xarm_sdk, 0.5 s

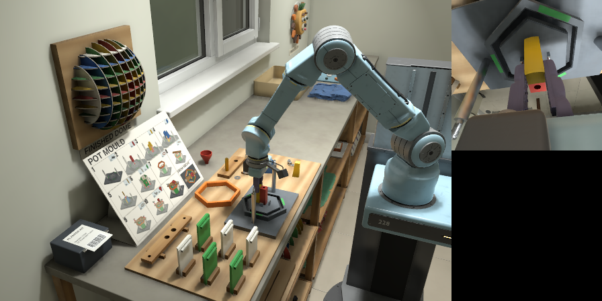R 221 -437 100, 0 0 -100, -100 1 0, 19. Base. Camera 1232 -65 784, -80 -38 -45, -42 91 -2
arm.set_servo_cartesian([220.8, -437.3, 99.6, -179.9, -0.1, -90.5])
arm.set_gripper_position(219)
base.move(0.0, 0.0, 0.0)

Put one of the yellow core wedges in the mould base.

arm.set_servo_cartesian([222.5, -437.1, 97.3, -179.8, -0.1, -90.4])
arm.set_gripper_position(340)
base.move(-0.1, 0.0, 0.0)
